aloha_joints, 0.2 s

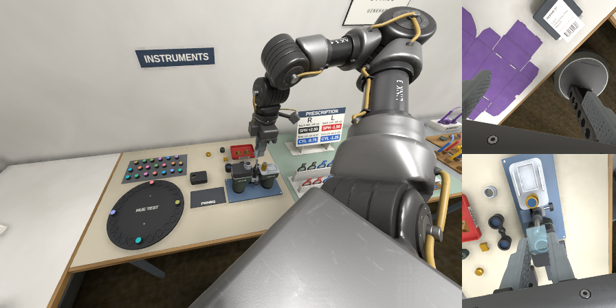R joints 141 60 -127 137 -79 23 -80, 363 -382 1095, 0 1 -100, -88 48 0, 21. L joints -3 142 2 102 -73 50 112, 371 529 1269, 0 0 -100, 0 -100 0, 110. Torso joints 764. Base. Head -39 44. Camera 113 -52 1464, 56 -45 -69, -63 -78 0
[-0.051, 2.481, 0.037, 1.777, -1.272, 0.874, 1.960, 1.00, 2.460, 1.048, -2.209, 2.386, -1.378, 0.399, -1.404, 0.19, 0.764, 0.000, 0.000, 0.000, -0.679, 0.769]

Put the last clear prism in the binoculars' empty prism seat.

[-0.053, 2.484, 0.037, 1.773, -1.272, 0.876, 1.957, 1.00, 2.518, 1.189, -2.301, 2.395, -1.462, 0.342, -1.544, 0.00, 0.763, 0.000, 0.000, 0.000, -0.678, 0.769]
